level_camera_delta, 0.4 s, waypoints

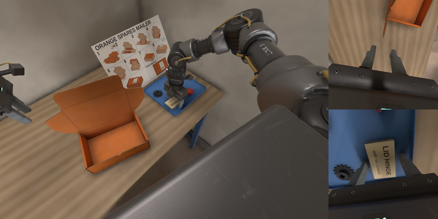R 54 670 521, 0 100 0, 73 0 -68, 73. L -430 413 269, 8 100 4, 45 0 -89, 35. Base. Camera 686, 0 82 57, 100 0 0

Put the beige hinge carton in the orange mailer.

R500500500500500500494 L500500500500500500500 B500500500
